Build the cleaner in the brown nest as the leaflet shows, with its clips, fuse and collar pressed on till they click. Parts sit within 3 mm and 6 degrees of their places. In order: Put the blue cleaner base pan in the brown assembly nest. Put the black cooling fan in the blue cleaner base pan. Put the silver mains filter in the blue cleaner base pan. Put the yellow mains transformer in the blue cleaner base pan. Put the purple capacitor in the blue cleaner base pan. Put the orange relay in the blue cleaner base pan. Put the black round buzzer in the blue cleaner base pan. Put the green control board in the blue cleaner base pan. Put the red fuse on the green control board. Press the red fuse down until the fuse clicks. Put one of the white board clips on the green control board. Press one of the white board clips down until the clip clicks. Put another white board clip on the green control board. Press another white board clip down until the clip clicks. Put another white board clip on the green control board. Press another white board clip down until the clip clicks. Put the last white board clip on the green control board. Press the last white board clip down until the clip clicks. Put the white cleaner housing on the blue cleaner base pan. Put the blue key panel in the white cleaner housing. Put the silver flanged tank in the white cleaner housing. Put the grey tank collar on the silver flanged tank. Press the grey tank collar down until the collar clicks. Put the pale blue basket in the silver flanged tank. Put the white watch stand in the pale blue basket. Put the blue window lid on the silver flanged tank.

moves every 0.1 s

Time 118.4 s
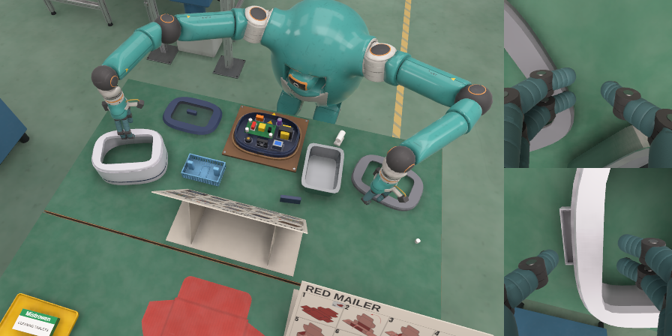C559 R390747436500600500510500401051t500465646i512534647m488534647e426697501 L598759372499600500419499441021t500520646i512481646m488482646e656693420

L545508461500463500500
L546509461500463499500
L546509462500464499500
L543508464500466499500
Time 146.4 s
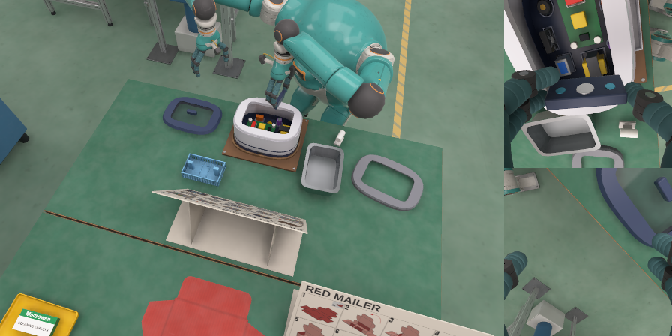C559 R460733498500600500417500444109t500437645i512562646m488562647e440696567 L520725453497599490555510583060t500540645i512468646m488458646e572678406

L499494526499551495500m500514499e477503509
L499494526499551495500t500492499i500501500m500512499e482494512
L499496526499551494500t500495499i500497500m500510499e483491514
L500500526499551494500t500496500i500496501m500509500e479500513
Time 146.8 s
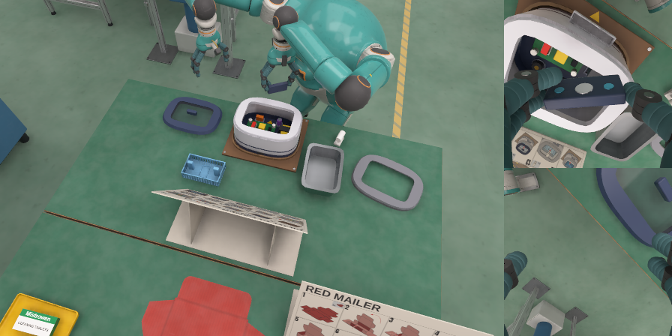C559 R460733498500600500417500444109t500437645i512562646m488562647e440696567 L519722466497599490599504511059t500539645i512469646m488457647e564676411

L500512525499549495500t500497500i500495501e475513509
L499526522499544496500t500497500m500508499e474521507
L499540513500528498500t500493500i500500499m500510499e481526502
L500549505500511499500t500489498i500504499m500513498e489528496
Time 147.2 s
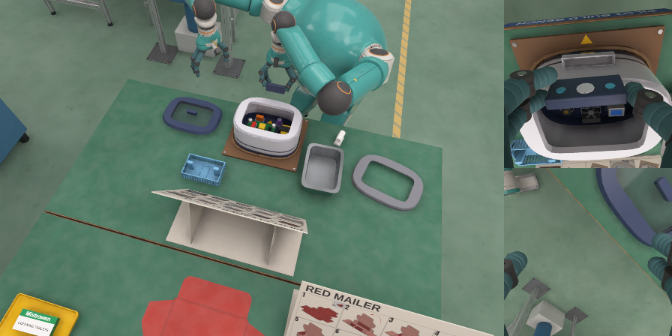C559 R460733498500600500417500444109t500437645i512562646m488562647e440696567 L519735474497599490591499459060t500540646i512466646m488458647e554684414

L501543500t500487498i500506499m500514498
L500529500
L500514500t500491499i500501500m500513499
L500505500t500494499i500498500m500511499
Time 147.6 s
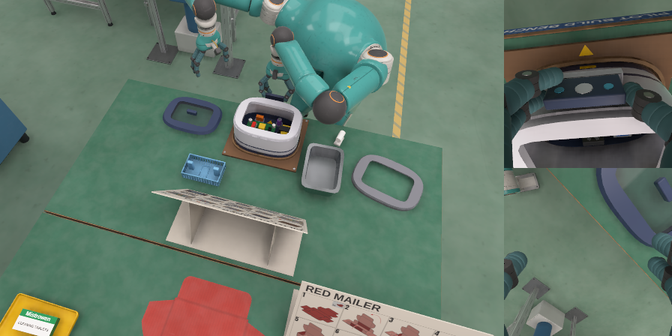C559 R460733498500600500417500444109t500437645i512562646m488562647e440696567 L519746474497599490591498459057t500539645i512471646m488457647e552692412

Lt500496500i500496501m500509500
Lt500497500i500495501
L500500499t500497500m500507500
L500501495t500495500i500498500m500509499
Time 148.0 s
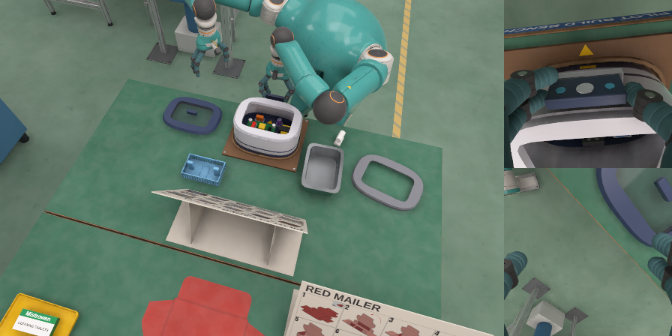C559 R460733498500600500417500444109t500437645i512562646m488562647e440696567 L519747474497599490591498459061t500540646i512466647m488458647e552692412

L501502491499499499500t500491499i500502500m500511499
L501504493t500488498i500505499m500514498
L500506497t500487498
L500507500t500489498m500513498
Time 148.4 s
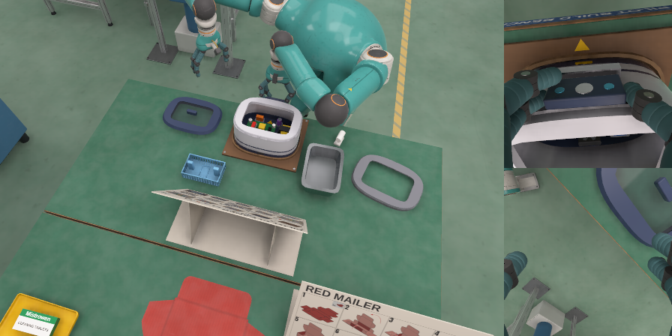C559 R460733498500600500417500444109t500437645i512562646m488562647e440696567 L519749471498599489592497460058t500538645i512470646m488457647e553693411

L500507500t500497500i500496501m500508500
L500507500t500499500i500493501m500506500
L500506500
L500504500i500497500m500507500
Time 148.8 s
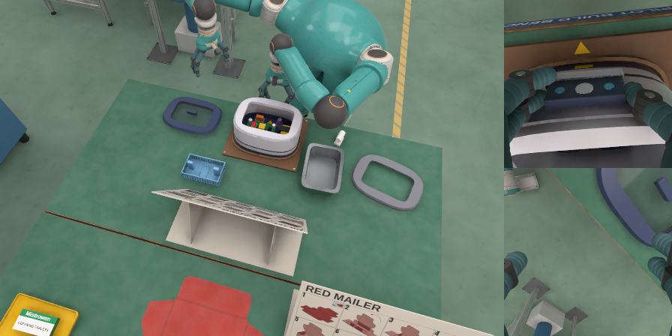C559 R460733498500600500417500444109t500437645i512562646m488562647e440696567 L519751471498599489592497460062t500540646i512464647m488457647e553695410

Lt500494499i500502499m500511499
Lt500489499i500506499m500514499
Lt500487498i500507499m500515498
Lt500491499i500504500m500511499
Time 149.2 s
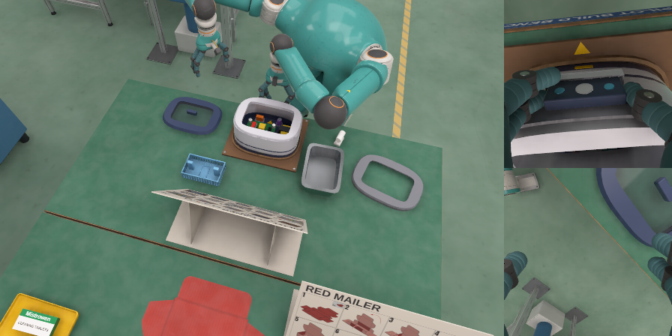C559 R460733498500600500417500444109t500437645i512562646m488562647e440696567 L519751471498599489592497460058t500539646i512470646m488457647e553695410

L500499500t500498500i500498500m500504500
L500498500t500502500i500495500m500499500
L499498500t500503500i500493500m500498500
Lt500504500i500493500m500497500
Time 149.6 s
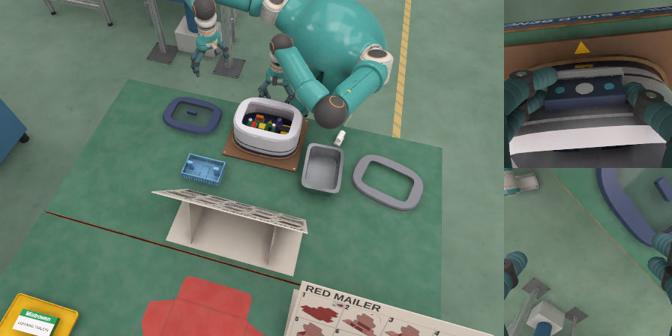C559 R460733498500600500417500444109t500437645i512562646m488562647e440696567 L519751471498599489592497460064t500541646i512465646m488455647e553695411

L500498500t500505500i500494500m500496500
Li500495500m500497500
L500495500m500501500
L500492500m500503500
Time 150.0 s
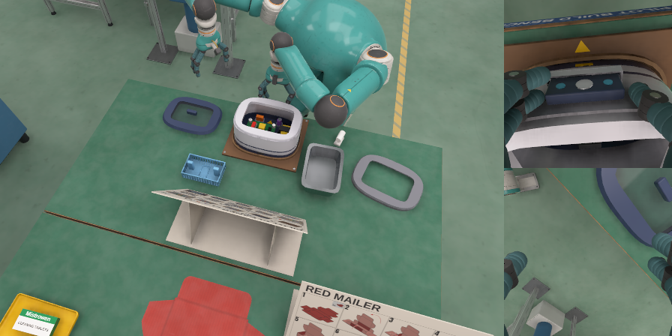C559 R460733498500600500417500444109t500437645i512562646m488562647e440696567 L519749471498599489592497460071t500545646i512460646m488453647e553695411

L500489500
L500487500
L500491500
Li500498501
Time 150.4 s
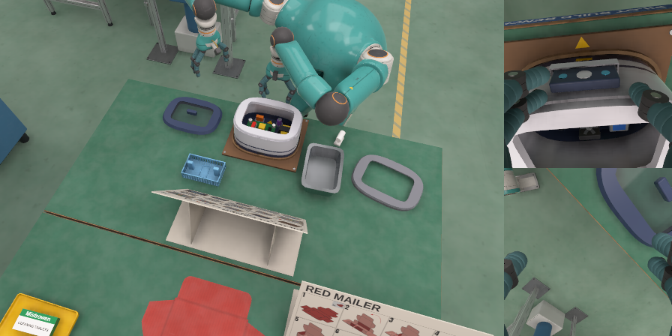C559 R460733498500600500417500444109t500437645i512562646m488562647e440696567 L519745471498599489592497460071t500545646i512458646m488455647e553692411

Li500496501
hold
L500498499500499500500t500496500i500505500m500504500
L502489498500494501500t500489500i500510500m500511500e506489499
L504481495501486502500t500497500i500502500m500502500
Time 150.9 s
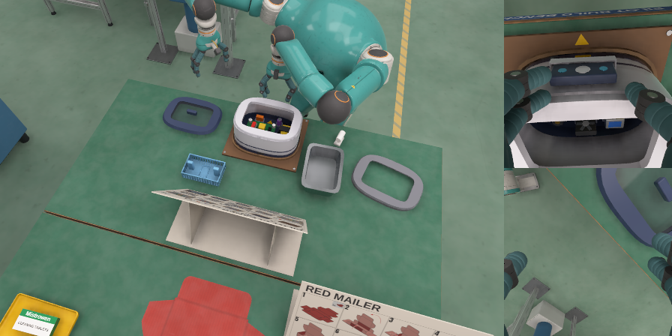C559 R460733498500600500417500444109t500437645i512562646m488562647e440696567 L520742471498599489594498466061t500540646i512462647m488461647e554690411

L508482490501472503500t500493499i500504499m500505499
L511487485502458503500t500495500i500504500m500505500
L513492482503451504500t500496500i500504500m500504500e530486488
L514496481503449504500t500498500
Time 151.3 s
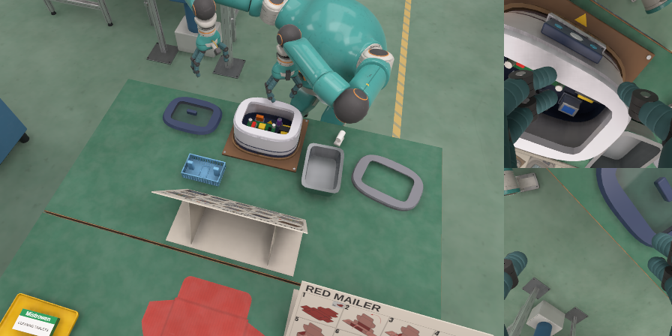C559 R460733498500600500417500444109t500437645i512562646m488562647e440696567 L525737464498600492596504528052t500535645i512466646m488465647e564684407

L514497482502448504500t500497500i500502500m500502500
L514497482502447503500t500492498i500505499m500505499
L514497481502447503500t500498500i500502500m500502500e532492492
L514497481502447502500t500502500i500500501e533490494
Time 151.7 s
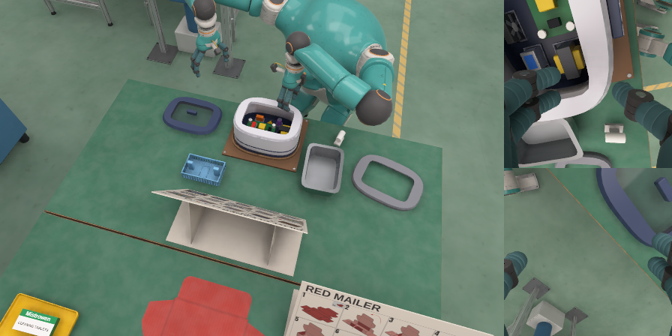C559 R460733498500600500417500444109t500437645i512562646m488562647e440696567 L531736456499600494547506588045t500531645i512468646m488468646e578681402

L514497482502448502500t500504501i500498501e533491495
L514497481502448502500i500499500
L514497481502448502500
L514497482502448501500
